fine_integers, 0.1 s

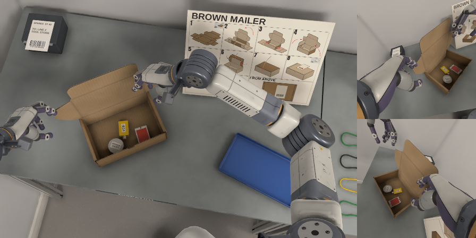R 563 -40 220, -16 21 -96, 78 62 1, 51, tips 15 34 124, 21 103 125, 4 96 125, -15 73 124, -32 69 112. L 552 250 227, -8 -35 -93, -95 31 -3, 48, tips 15 -33 125, 21 -95 126, 4 -96 125, -13 -55 122, -25 -52 107. Camera 129 4 1245, 32 -9 -94, -29 -96 -1
56297,-3982,21958,-12530,-26129,-1835,5090,1530,3367,12356,2093,10321,12506,400,9595,12517,-1517,7283,12403,-3225,6924,11249,55151,25000,22697,16583,-23037,3499,4763,1484,-3283,12461,2065,-9526,12581,427,-9565,12540,-1256,-5524,12200,-2549,-5235,10695

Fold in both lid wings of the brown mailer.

58085,-6065,24142,-14778,-23403,-2778,5130,1555,3373,12349,2098,10525,12431,395,9660,12499,-1413,6884,12404,-3074,6422,11246,58445,22830,25454,16791,-20983,3691,4775,1471,-3296,12459,2059,-9533,12578,432,-9607,12554,-1254,-5520,12202,-2552,-5220,10690
